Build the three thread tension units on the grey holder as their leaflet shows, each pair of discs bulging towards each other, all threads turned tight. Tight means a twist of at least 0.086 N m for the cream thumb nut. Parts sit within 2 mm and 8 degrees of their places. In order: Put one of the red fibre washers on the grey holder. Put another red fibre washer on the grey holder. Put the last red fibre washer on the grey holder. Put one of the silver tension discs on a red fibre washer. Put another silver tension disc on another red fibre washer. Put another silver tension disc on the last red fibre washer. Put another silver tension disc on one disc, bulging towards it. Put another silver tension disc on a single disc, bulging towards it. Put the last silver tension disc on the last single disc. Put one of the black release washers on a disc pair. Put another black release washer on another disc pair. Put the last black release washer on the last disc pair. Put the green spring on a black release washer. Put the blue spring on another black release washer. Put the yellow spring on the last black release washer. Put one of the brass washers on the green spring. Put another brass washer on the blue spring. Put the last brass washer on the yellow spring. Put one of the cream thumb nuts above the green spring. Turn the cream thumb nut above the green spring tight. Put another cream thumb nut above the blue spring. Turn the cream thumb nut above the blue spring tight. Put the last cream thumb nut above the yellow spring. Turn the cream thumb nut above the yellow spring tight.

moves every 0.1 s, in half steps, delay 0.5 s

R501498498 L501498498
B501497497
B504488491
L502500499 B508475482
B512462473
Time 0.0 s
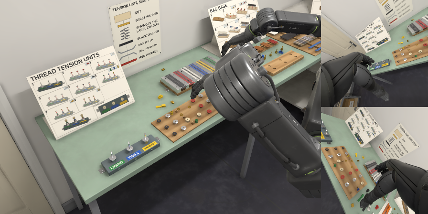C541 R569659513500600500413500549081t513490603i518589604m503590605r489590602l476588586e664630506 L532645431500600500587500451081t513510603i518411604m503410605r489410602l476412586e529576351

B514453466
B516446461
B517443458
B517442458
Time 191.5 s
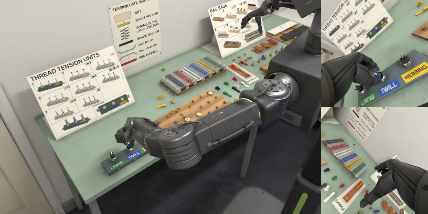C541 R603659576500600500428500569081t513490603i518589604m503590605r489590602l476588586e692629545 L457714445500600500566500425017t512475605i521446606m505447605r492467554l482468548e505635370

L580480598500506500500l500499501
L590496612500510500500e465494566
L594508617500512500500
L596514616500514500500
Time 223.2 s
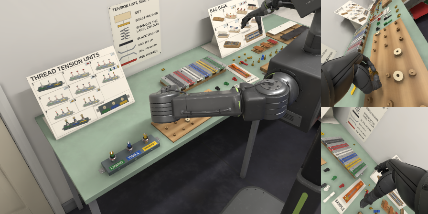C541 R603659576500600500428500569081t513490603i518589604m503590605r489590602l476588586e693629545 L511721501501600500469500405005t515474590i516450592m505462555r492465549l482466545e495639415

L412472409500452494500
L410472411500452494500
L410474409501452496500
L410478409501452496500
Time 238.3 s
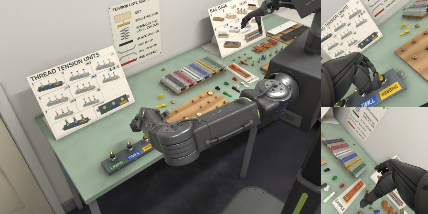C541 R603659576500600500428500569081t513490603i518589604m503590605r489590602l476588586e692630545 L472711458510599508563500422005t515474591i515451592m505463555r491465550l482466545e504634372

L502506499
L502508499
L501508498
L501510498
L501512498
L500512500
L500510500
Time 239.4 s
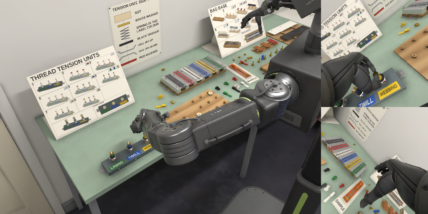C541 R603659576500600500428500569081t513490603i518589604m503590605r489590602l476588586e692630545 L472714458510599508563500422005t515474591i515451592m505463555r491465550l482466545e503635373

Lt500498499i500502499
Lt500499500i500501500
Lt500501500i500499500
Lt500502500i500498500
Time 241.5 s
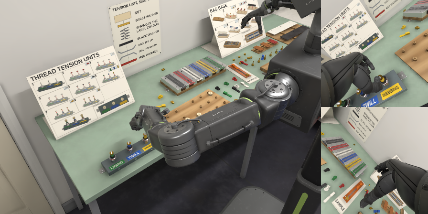C541 R603659576500600500428500569081t513490603i518589604m503590605r489590602l476588586e692630545 L472707458510599508563500422012t514478591i514443592m505463562r492466555l482467550e505634371

L501498498
hold
Li500499501m500500501
Lt500505506i500493508m499500510
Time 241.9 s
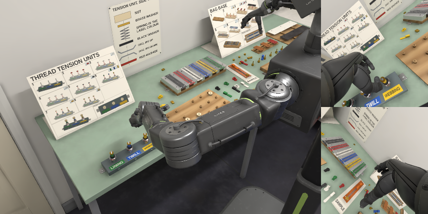C541 R603659576500600500428500569081t513490603i518589604m503590605r489590602l476588586e692630545 L472704458510599508563500422012t514478591i514443592m505463562r492466555l482467550e505633370

Lt500517513i500480514m499488530
Lt500525513i504473511m499469540
Lt500527506i505479504m501451531
Lt498517500m501463514
Lt498508498i503495498m501476501
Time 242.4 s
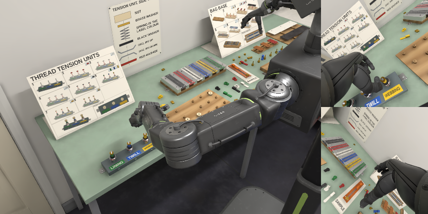C541 R603659576500600500428500569081t513490603i518589604m503590605r489590602l476588586e692630545 L472704458510599508563500422014t514479592i514441594m505464564r492466555l482467550e505633370

Li502497499m500489499
hold
Lt500501500i500499500
hold
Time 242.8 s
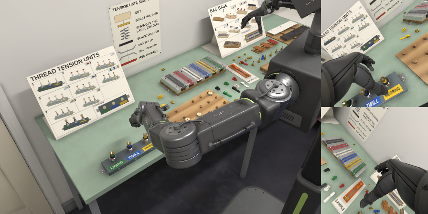C541 R603659576500600500428500569081t513490603i518589604m503590605r489590602l476588586e692630545 L472704458510599508563500422078t514508604i518414605m505421606r492466555l482467550e505633370

hold
L512500507500502500500t500493501i500506501m500504500
L528502517499504502500t500488501i500512501m500509500
L555506534497508503500t500488501i500515501m500513501
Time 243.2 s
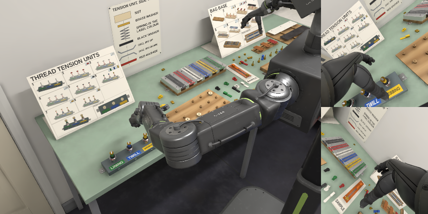C541 R603659576500600500428500569081t513490603i518589604m503590605r489590602l476588586e692630545 L472704458510599508563500422081t513511603i520411604m505410605r492466555l482467550e505633370

L579510550497510505500t500488500i500512500m500513500
L604518566495512505500t500488500i500512500m500512500e472498554
L619522576496514507500t500487500i500512500m500512500
L627528582496514507500t500487500i500511500m500512500
L630530584498514507500t500496500i500505500m500510500
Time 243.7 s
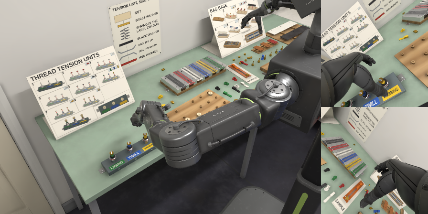C541 R603659576500600500428500569081t513490603i518589604m503590605r489590602l476588586e692630545 L475704460509599507561500421067t513500604i520422605m505419605r492466555l482467550e504633371

L632532583498514507500t500497500i500503500m500505500
L632532585498514507500t500501500m501500500e474532626
L634532584498514507500t500495499i500504499m500501499r500500499l500500499
L632532583498514507500t500499500i500501500m500501500r500499500l501500500
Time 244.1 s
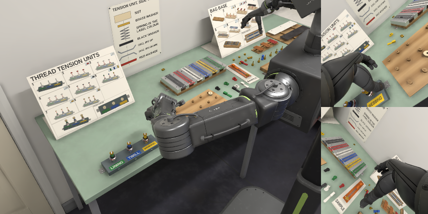C541 R603659576500600500428500569081t513490603i518589604m503590605r489590602l476588586e692630545 L492708471506600504556500417038t513486605i520437605m505434605r492466555l482467550e500634381

L624530579497512505500t500497500i500501500m500502500r500499500
L613528570t500495500i500502500m500503500r500500498l500499498e514542629
L591522555499506502500t500498500i500501500m500501500r500501500l500499500
L567514539t500501500i500499500r500500501
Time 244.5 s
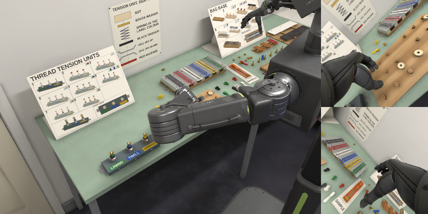C541 R603659576500600500428500569081t513490603i518589604m503590605r489590602l476588586e692630545 L511713485502600501550500413031t513483604i520441605m505439605r492466555l482467550e495639399

L540508522l500500501
Lm500499500
hold
hold
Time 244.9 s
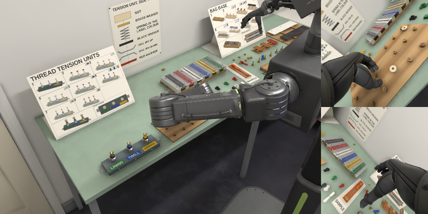C541 R603659576500600500428500569081t513490603i518589604m503590605r489590602l476588586e692630545 L529717496500600499545499411024t513479604i520443605m505441605r492466554l482467549e496646419

hold
hold
hold
hold
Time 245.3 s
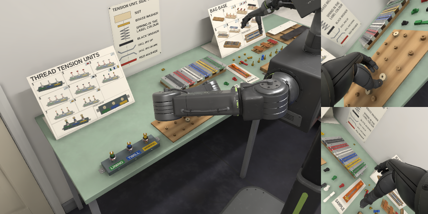C541 R603659576500600500428500569081t513490603i518589604m503590605r489590602l476588586e693629545 L534719500499600499544500410028t513481604i520441605m505440605r492466556l482467550e497648425

L499500496
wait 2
L499506496
L499514498
L499526498
L499536498
L499536498
L499530498
L499520498
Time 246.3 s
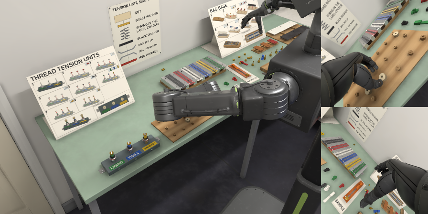C541 R603659576500600500428500569081t513490603i518589604m503590605r489590602l476588586e693629545 L534719499500600500544500410028t513481604i520441605m505440605r492466556l482467550e498648425

hold
hold
Lt500497500i500502500m500502500
Lt500495500i500505500m500505500
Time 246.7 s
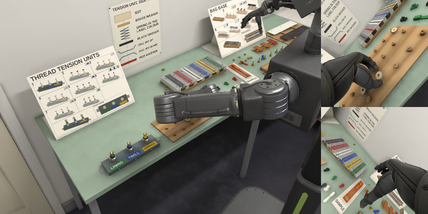C541 R603659576500600500428500569081t513490603i518589604m503590605r489590602l476588586e693629545 L533725500500600499544500410028t513481604i520441605m505440605r492466556l482467550e498652425

Lt500495500
Lt500496500i500505500m500505500
Lt500496500i500505500m500505500
Lt500496500i500505500m500505500
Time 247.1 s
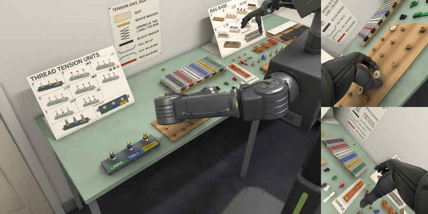C541 R603659576500600500428500569081t513490603i518589604m503590605r489590602l476588586e693629545 L533726500500600500544500410028t513481604i520441605m505441605r492466556l482467550e499652425

Lt500500499i500501500m500501500
Lt500495498i499502499m500501499r500500499
Lt501490497i499504498m500503498r500500497l500500498
Ll501500498
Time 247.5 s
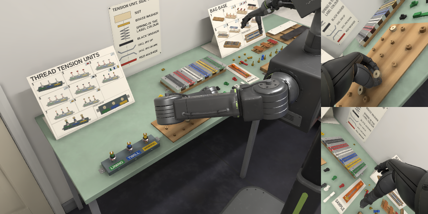C541 R603659576500600500428500569081t513490603i518589604m503590605r489590602l476588586e693629545 L533726500500600500544500410017t513476605i520447606m505446605r492466556l482467550e499652425

hold
Lt501492498r500500498l501500498
Lr500500498
Lr500500498l500500498
